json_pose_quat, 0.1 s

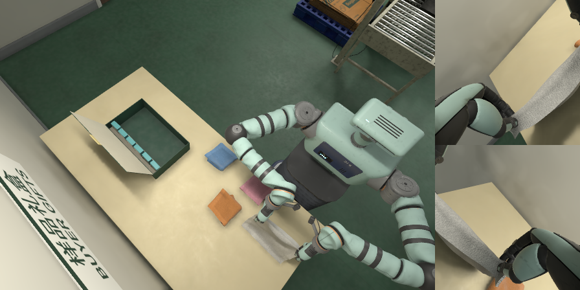R 473 -74 201, -14 -1 -99, 99 1 -14, 0, tips 12 35 103, 16 47 105, 3 46 103. L 470 121 201, -14 0 -99, -99 -1 14, 0, tips 12 -35 103, 15 -48 104, 4 -47 104. Base. Camera 766 -162 1257, -34 -23 -91, -69 72 7
{"right": {"position": [0.473, -0.074, 0.201], "rotation": [0.048, -0.701, -0.710, 0.052], "gripper": 0.000, "thumb": [0.012, 0.035, 0.103], "index": [0.016, 0.047, 0.105], "middle": [0.003, 0.046, 0.103]}, "left": {"position": [0.470, 0.121, 0.201], "rotation": [0.050, 0.708, -0.702, -0.051], "gripper": 0.000, "thumb": [0.012, -0.035, 0.103], "index": [0.015, -0.048, 0.104], "middle": [0.004, -0.047, 0.104]}, "base": [0.000, 0.000, 0.000]}

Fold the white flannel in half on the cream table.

{"right": {"position": [0.461, -0.072, 0.220], "rotation": [0.056, -0.703, -0.706, 0.058], "thumb": [0.016, 0.058, 0.091], "index": [0.017, 0.030, 0.097], "middle": [0.004, 0.041, 0.101]}, "left": {"position": [0.459, 0.122, 0.218], "rotation": [0.056, 0.705, -0.705, -0.059], "thumb": [0.016, -0.058, 0.091], "index": [0.017, -0.032, 0.097], "middle": [0.004, -0.041, 0.101]}}
